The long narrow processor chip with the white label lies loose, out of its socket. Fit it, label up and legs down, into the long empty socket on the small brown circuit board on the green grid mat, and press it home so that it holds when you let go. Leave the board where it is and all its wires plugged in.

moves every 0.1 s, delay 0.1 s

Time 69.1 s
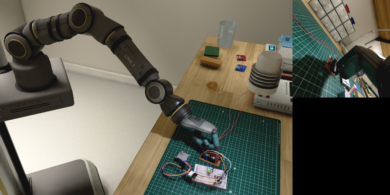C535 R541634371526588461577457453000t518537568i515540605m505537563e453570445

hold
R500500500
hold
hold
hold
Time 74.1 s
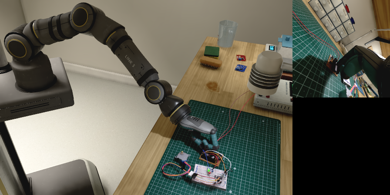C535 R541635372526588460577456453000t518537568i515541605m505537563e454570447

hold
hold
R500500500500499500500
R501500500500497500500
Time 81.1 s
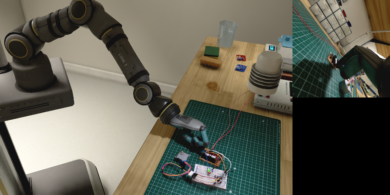C535 R535634374532585458575450457000t518537568i515540605m505537563e452565450

R503494499503500505500
R505493498505500509500
R508493496507501512500
R509496495508501514500
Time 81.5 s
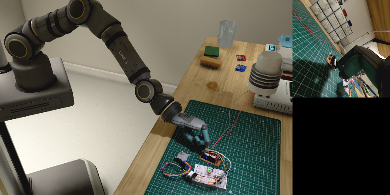C535 R536633374527588461578456455000t518537568i515540605m505537563e451564447

R509499495507501513500
R507501496505501509500
R505503498
hold
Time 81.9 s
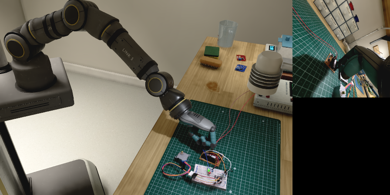C535 R538633372514593467582470451000t518537568i515540605m505537563e450566441

R501502500
hold
hold
hold
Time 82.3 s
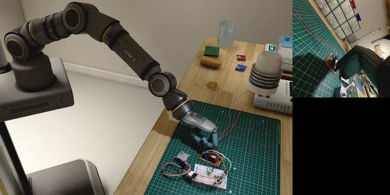C535 R539633372514594467582471451000t518537568i515540605m505537563e451567440

R500500500
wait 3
R500500500
R500501500
R500502500
R500503500
hold
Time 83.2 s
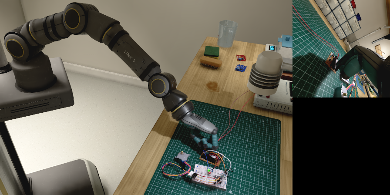C535 R539634372514594467582471451000t518537568i515540605m505537563e451567440

R500502500
hold
hold
hold
hold
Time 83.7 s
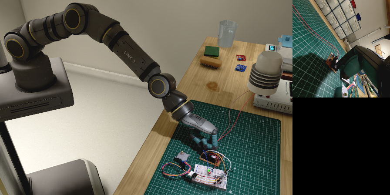C535 R539634372514593467582471451000t518537568i515540605m505537563e451567440

hold
R500504500
R500505500
hold
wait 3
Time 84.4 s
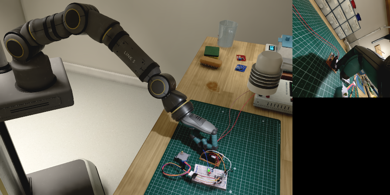C535 R539634372515593467582470451000t518537568i514540605m505537563e451567440

hold
R501506500
R501507500
R500508500
R500509500
R500510500
R500511500
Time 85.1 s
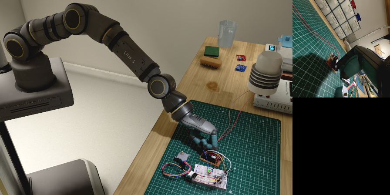C535 R539635372515593467582470451000t518537568i514540605m505537563e451568440

hold
hold
hold
R501510500
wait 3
R500511500
R500512500
hold
hold
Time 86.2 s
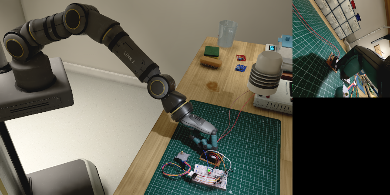C535 R539635372515593467582469452000t518537568i514541605m505537563e451568441

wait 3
R501511500i500499499
R501509500
R500508500
R500506501i500498499
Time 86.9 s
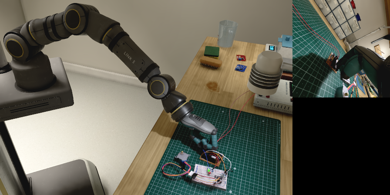C535 R539635372515593467582469451000t518537568i514541604m505537563e451568441

R500505501
R500503500
R500501500
R500500500
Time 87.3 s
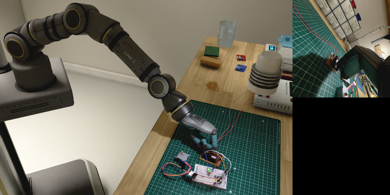C535 R539635372514593467582470451000t518537568i514541604m505537563e451567441

R500499500i500497499
R500497501
R498497501i500497499
R496497502i500497499
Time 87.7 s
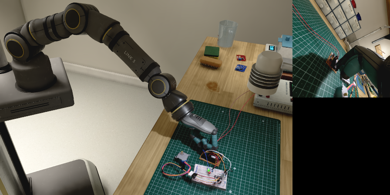C535 R539634372514594467582471451000t518537568i515539604m505537563e451567441

R493498504i500499500
R492499505
R492500505i500501501
R493501505i500503501
